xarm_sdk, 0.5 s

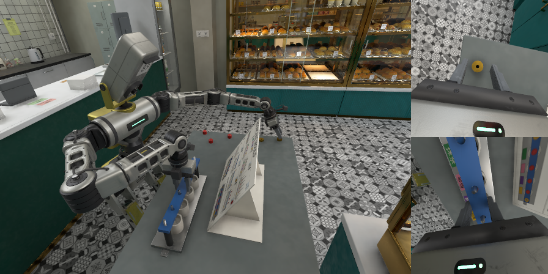R 390 -91 963, 0 0 -100, 96 28 0, 35. L 601 567 897, 47 12 -88, 25 -97 0, 51. Base. Camera 783 -521 1529, -46 72 -52, 86 51 -6
right.set_servo_cartesian([390.4, -90.8, 963.2, 179.9, 0.2, 106.4])
right.set_gripper_position(273)
left.set_servo_cartesian([601.4, 566.7, 896.8, 179.7, -28.9, 14.7])
left.set_gripper_position(395)
base.move(0.0, 0.0, 0.0)

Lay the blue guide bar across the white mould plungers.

right.set_servo_cartesian([392.9, -92.6, 957.4, 179.9, 0.2, 106.4])
right.set_gripper_position(160)
left.set_servo_cartesian([601.3, 566.7, 896.9, 179.7, -28.9, 14.7])
base.move(-0.2, 0.0, 0.0)
